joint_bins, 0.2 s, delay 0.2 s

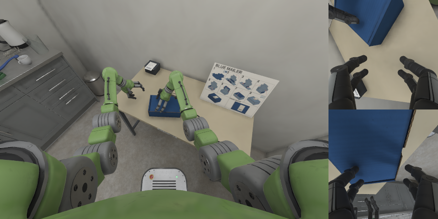R joints -14 30 17 56 70 -125 -114, 581 38 907, -8 42 -90, -99 3 11, 105, tips 18 -63 146, 18 58 147, -18 57 147, -18 -57 147. L joints 12 29 28 42 64 -109 -34, 679 200 923, 23 -45 -86, -44 74 -50, 74, tips 19 45 147, 18 -45 146, -18 -45 147, -18 45 147. Torso joints 753. Base. Head 0 57. Camera 102 1 1586, 54 0 -84, 0 -100 0

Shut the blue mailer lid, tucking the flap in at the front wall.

137 118 151 128 147 108 178 202 126 128 128 128 128 128 128 128 128 128 128 128 128 127 129 129 128 127 129 149 128 128 128 128 128 128 128 128 128 128 128 128 128 128 128 128 128 128
